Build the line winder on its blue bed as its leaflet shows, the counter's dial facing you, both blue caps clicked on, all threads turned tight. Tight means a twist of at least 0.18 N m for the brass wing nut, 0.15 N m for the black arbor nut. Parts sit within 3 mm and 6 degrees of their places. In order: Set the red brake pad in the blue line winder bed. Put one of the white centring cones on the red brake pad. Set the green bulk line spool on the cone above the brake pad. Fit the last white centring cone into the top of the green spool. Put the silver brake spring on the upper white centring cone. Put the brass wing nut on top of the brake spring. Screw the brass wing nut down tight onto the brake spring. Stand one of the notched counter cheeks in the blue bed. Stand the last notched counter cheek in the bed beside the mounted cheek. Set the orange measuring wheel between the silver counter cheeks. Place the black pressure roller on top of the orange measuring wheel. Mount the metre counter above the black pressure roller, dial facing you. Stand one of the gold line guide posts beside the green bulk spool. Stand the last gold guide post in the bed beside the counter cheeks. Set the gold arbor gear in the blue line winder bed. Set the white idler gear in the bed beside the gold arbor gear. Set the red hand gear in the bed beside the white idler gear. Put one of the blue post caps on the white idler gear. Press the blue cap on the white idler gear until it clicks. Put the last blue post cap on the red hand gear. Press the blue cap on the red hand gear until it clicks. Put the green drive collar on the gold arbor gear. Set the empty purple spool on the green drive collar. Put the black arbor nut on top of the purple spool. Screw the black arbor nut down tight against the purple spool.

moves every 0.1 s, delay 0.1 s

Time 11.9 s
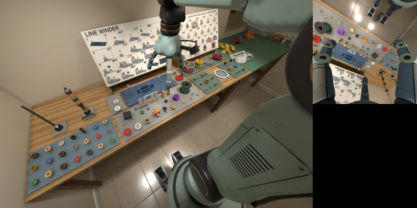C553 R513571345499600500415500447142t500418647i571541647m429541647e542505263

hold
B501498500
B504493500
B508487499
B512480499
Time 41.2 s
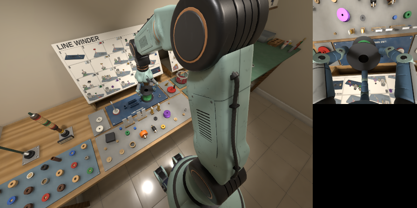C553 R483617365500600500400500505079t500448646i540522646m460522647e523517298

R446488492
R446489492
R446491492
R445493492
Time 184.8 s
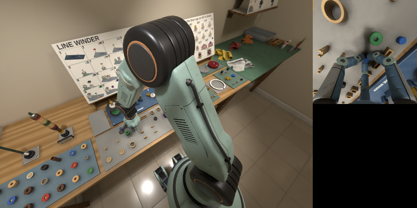C553 R467662326500600500446500584011t500490646i512508646m486508646e505526298

R521472528500486500500
R525477537500483500500
R526482540500482500500
R524486544500482499500
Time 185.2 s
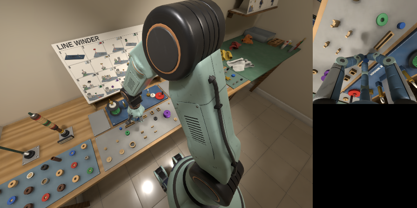C553 R475651336499600500432499573011t500490646i513507646m486508646e514521297

R522490545500482499500
R521493547501482500500
R519494548501482500500
R517496549501483499500
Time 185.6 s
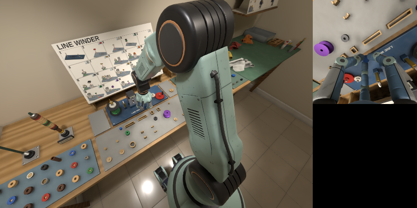C553 R485646356499600500415499553011t500490646i513507646m486508646e519522303

R516499550501483499500
R514502550501484500500
R512505550500485500500
R510511546500486500500
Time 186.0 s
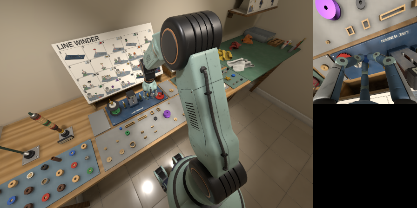C553 R492645377499600500404499530011t500490646i513507646m486508646e520529314

R508517540501488500500
R505519526501492500500t500507497i489495494m512494494
R501518510
R500511502
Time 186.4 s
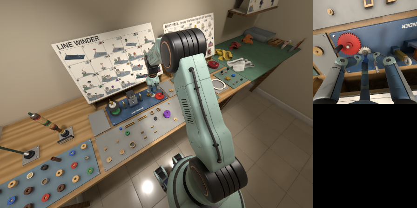C553 R496651394499600499401499513011t500490646i512508646m486508646e520540325

hold
R500500500501500500500
hold
hold
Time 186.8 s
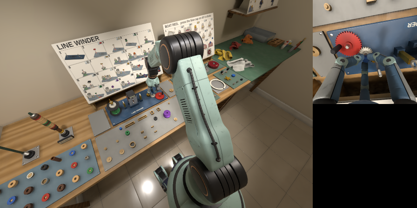C553 R496654395499600500401499512011t500490646i512508646m486508646e520542327

R500501499
R499503499
R499504499
R500504500
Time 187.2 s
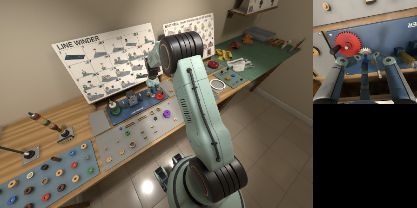C553 R496654394499600500401499512011t500490646i512508646m486508646e519542327

R500505500
R500506500
R500506500
R500505500m513495493
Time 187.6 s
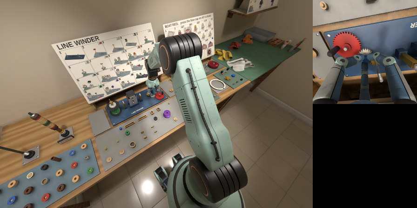C553 R496657394499600500401499512011t500490646i512508646m486508646e519543328

hold
R500500500
hold
hold
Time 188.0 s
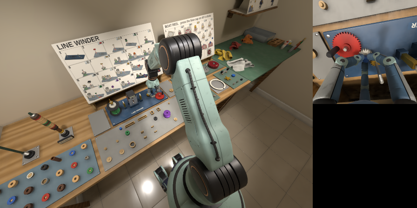C553 R496657394499600500401499512011t500490646i512508646m486508646e519543328

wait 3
Rt500505497i491496496m509497496
Rt500502499i497499499m503499499
Rt500499500i501501500m499500500
Rt500497500i503502500m497501500
Rt500495500i504502500m496502500
Rt500490500i506503500m494504500
Rt500492500i503501500m497503500
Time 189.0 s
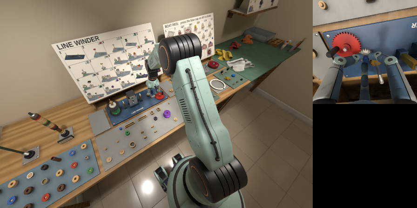C553 R496657394499600500401499512017t500486646i515509646m483509646e519543328

Rt500496500m500501500
R500499500
R499496500
R498493501
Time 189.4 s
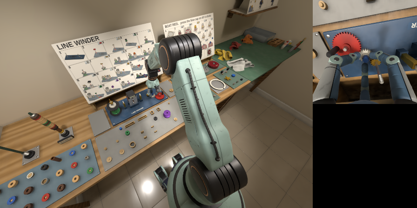C553 R496657394499600500401499512026t500479647i518510646m481511646e519543328

R498491501
R499491501
hold
R500498500
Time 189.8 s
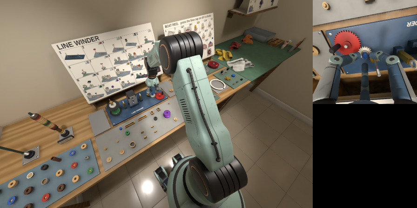C553 R495654395499600500401499512026t500479647i518510646m481511646e519542327

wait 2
Rt500505500i496498500m503498500
hold
Rt500505500i496498500m504498500
Rt500505500i496498500m504498500
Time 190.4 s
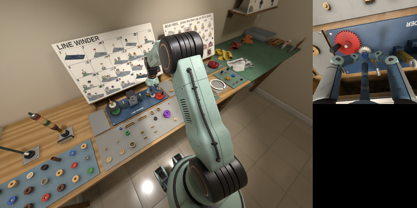C553 R495653395499600500401499512020t500483647i516509647m483510646e519542327

Rt500505500i496498500m504498500
Rt500505500i496497500m504498500
Rt500505500i496497500m504498500
Rt500505500i496497500m504497500
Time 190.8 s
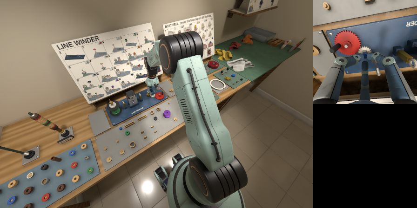C553 R495653395499600500401499512010t500489647i512507647m488507646e519542327

Rt500505500i495498500m504497500
Rt500504500i495498500m504497500
Ri495497500m504497500
R500502500i496497499m505497499
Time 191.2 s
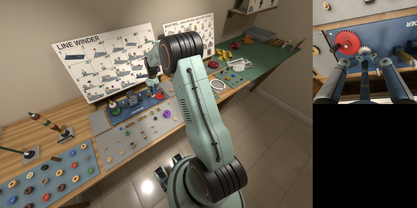C553 R495653395499600500401499512001t500493647i508505648m491505647e519542327

R500504501t500505497i494496496m505497497
R500505501t500506497i493496496m506497497
R500505500
R500507500m505497497
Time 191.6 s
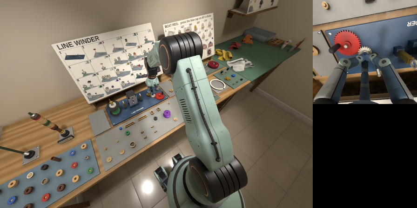C553 R495654395499600500401499512000t500494647i507504647m493504647e519542327

R500509500
R500511500t500509496i491495495m508495495
R500513500
hold
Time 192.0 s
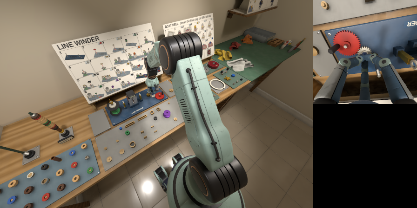C553 R495655395499600501401499512000t500494647i506504647m493504647e519543328

R500512501
hold
hold
R500499501t500506497i493496497m505497497
R500486501t500495499i503501499m497502499
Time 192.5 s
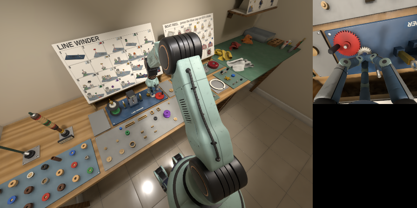C553 R495655395499600501401499512000t500494647i507504647m493504647e519543328

R499472499t500486500i513507500m487507500
R497466494500501500500t500483499i517509499m484509500
R491471479500505500500t500484500i514508500
R484480464500509500500
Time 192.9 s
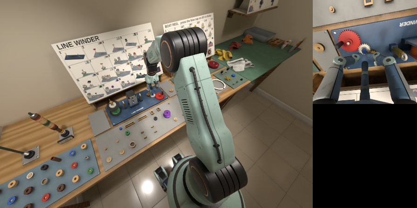C553 R495645394499600500401499513020t500482647i516509646m484509646e520538323

R477488453500511500500
R473493447499513500500
R471499445499514500500
R469502446499514500500
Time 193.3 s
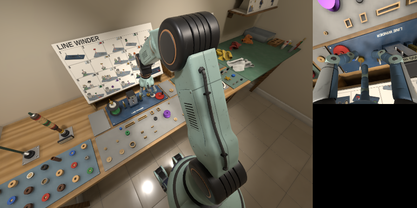C553 R485639375499600501404499528037t500473647i523513646m477513647e518527311

R466505448499514500500
R465507450499514500500
R463509452500515500500
R461512454500515500500
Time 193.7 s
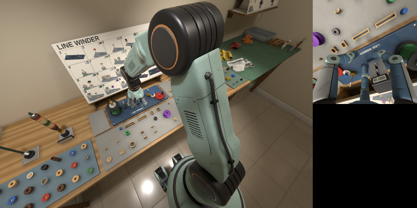C553 R471641352500600501412500548038t500473647i523513646m477514647e514522301

R460516456499515500500
R460519459499515501500
R462523465499513501500
R467525472499511501500
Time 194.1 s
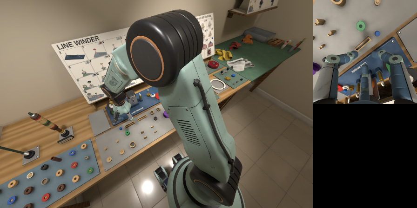C553 R453647333500600501425500566038t500473647i523513646m477514647e505525296

R479524483500507501500
R490520493500503501500
R497512497
hold
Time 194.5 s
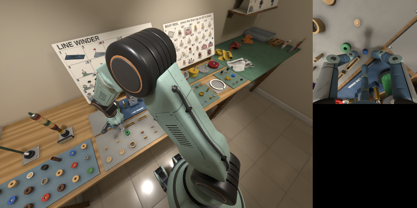C553 R444657325500600500433500574038t500473647i523513646m477514647e496531296

hold
R501500501
hold
hold
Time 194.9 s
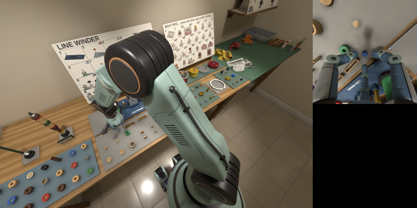C553 R443658325499600500433500574038t500473647i523513646m477514647e495531297

R500506500t500505500i496498500m504498500
R500511500
R500513500t500505500i496498500m504498500
R500511500t500505500i496498500m504497500
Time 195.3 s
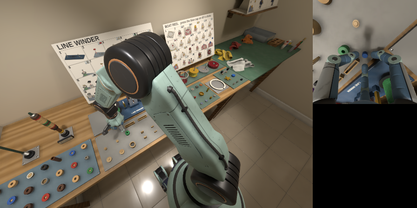C553 R443661325499600500433500574032t500477647i521512646m479512647e494533297

R500508500t500505500i496498500m504497500
Rt500505500i496498500m504497500
R500501500t500505500i496498500m504498500
Rt500505500i496497500m505498500
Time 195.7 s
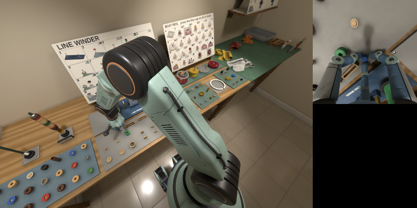C553 R443664325499600500433500574021t500482647i517510646m483509647e492535298

Rt500505500i496497500m505498500
Rt500505500i496497500m505497500
Rt500502498i497498498m503498498
Rt500505496i493496495m507496495
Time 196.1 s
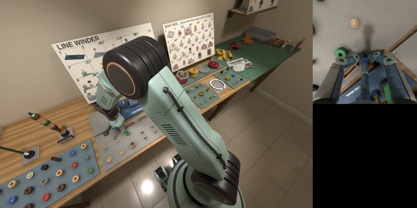C553 R443664325499600500433499574013t500487647i514508647m487508648e492534298

Rt500508495i489494493m511493493
Rm511494494
R500498500
R502489502
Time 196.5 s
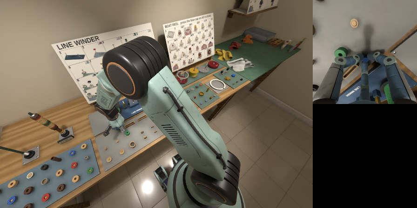C553 R443664325499600500433500574012t500488646i513508646m487507646e492534298

R506479507500499500500
R517475519500498500500
R528476530500496500500
R535481536500495499500
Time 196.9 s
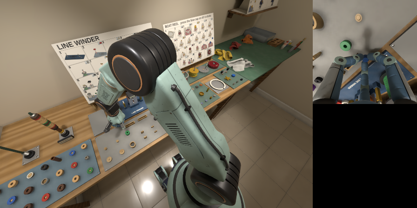C553 R447657329499600500432499573012t500488646i513508646m487507646e498530298

R537485539500495499500
R537488540500495500500
R537490539500495500500
R538493539500495499500
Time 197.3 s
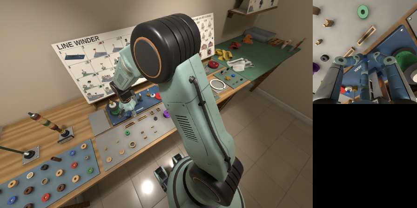C553 R463650345499600500427499568012t500488646i513508646m487507646e508526302

R538494540501495499500
R537496540501495499500
R538497541500495500500
R537498540500495500500
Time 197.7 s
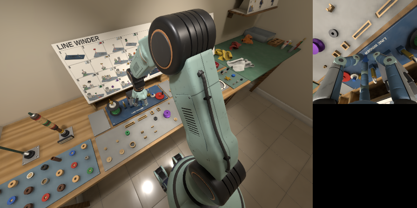C553 R479647362499600500421499562012t500488646i513508646m487507646e515526308

R537499540501494499500m511496495
R538502540501494499500
R538504540501495500500
R535508536500496500500
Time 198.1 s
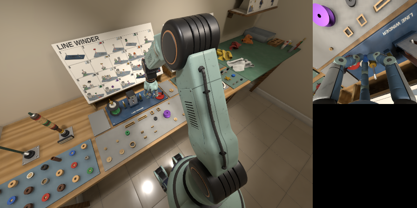C553 R494646377499600500417500556012t500488646i513508646m488507646e521530316

R531512533500496499500
R519515520501497499500
R508516509
R502510502
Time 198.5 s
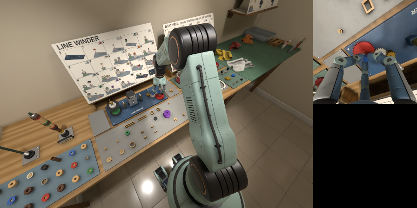C553 R509651392500600500413500550012t500488646i513508646m488507646e525537325

R500504500
hold
hold
hold
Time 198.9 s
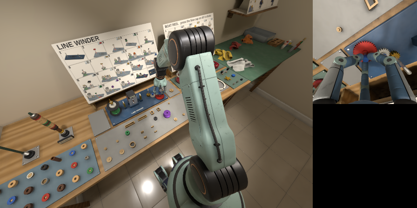C553 R509654393500600501413500550012t500488646i513508646m488507646e525538326

R500501500
R501502500
R501504500
R500505500
R500505500
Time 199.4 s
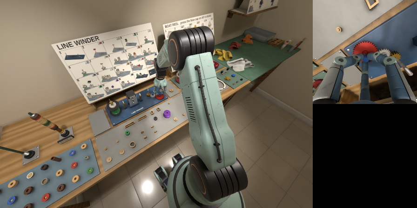C553 R509655393500600501413500550012t500488646i513508646m488507646e525539326

R500505500t500507497i489495495m511495494
R500505499
R500505500
R500503500
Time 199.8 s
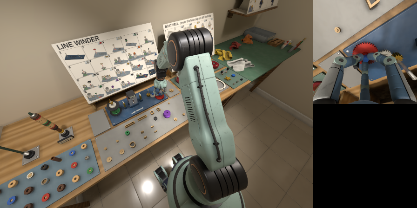C553 R509657393500600501413500550012t500488646i513508646m488507646e525540327

hold
R500500500
hold
hold
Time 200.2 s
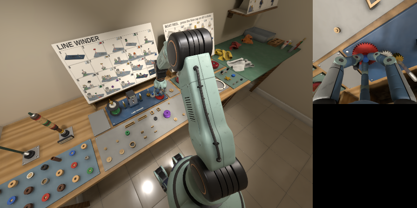C553 R510658393500600501413500550011t500488646i513508646m488507646e525540327

hold
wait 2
Rt500504498i493497497m506497497
Rt500501500i499500500m501500500
Rt500498500i502501500m498501500
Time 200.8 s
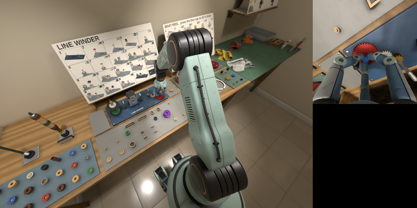C553 R510657393500600501413500550012t500488646i513508646m488507646e525540327

Rt500496500i503502500m497502500
Rt500493500i505503500m495503500
Rt500493500
Ri502501500m497501500
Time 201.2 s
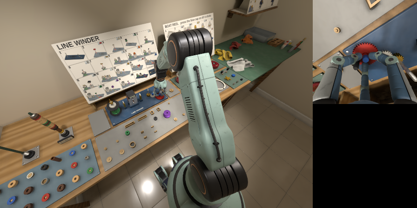C553 R510658393500600501413500550022t500482646i517510646m484510646e525540327

hold
R500498500
R499495500
R499492500
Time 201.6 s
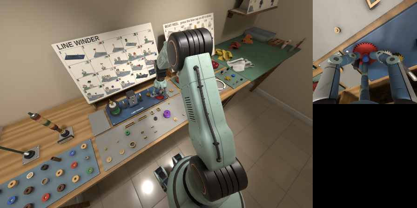C553 R510657393500600501413500550026t500479646i519511646m482510646e525540327

R499490501
R499491501
hold
hold
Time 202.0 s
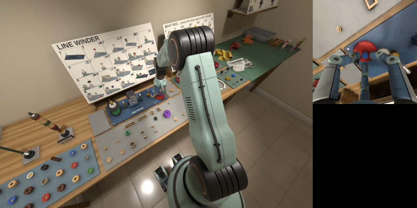C553 R509653393500600501413500550026t500479646i519511646m482510646e525538326

hold
Rt500504500i496498500m504498500
hold
Rt500504500i496498500
Rt500504500i496497500m504498500
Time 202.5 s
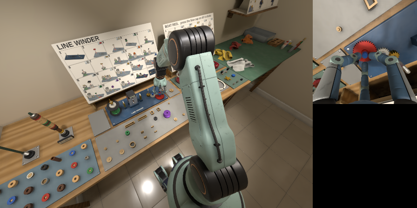C553 R509653393500600501413500550020t500482646i516509647m485509646e525538326

Rt500504500i496497500m504498500
Rt500504500i496497500m504498500
Rt500504500i495498500m504498500
Rt500504500i495498500m504498500
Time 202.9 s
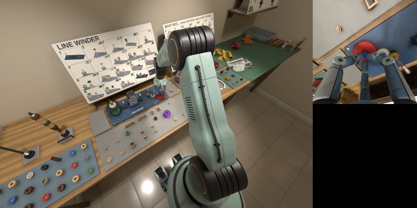C553 R509653393500600501413500550010t500487646i511506647m489507646e525538326

Rt500504500i495497500m504498500
Rt500504500i495497500m504497500
Rt500504501i496497500m504497500
Rt500504500m504497499
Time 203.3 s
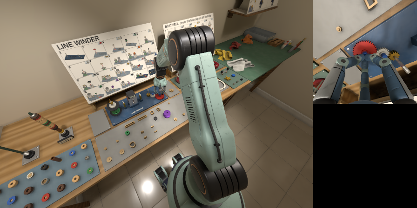C553 R509653393500600501413500550001t500491647i507504647m492504647e525538326

R500501499t500502499i496497498m504498498
R500502499499500501500t500505497i492496496m507496496
R500504500
R501505500i493496496
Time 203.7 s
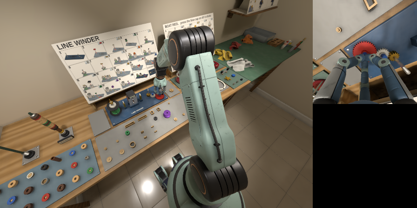C553 R509654393499600500413499550000t500492647i506503648m493504647e525538326

R501507500
R501509500
R501510500
R501512500t500505498
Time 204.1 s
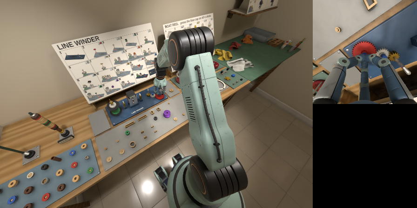C553 R509654394499600500413499550000t500492647i505502647m494503646e525539327

R501513500t500505498m505498498
Rt500507497i491496497m508497497
Rt500513493i484492491m515493491
Rt500519489i478489485m522489485
hold
R501507500t500515491i481490487m519491487
R501498500t500501496i496499495m504499495
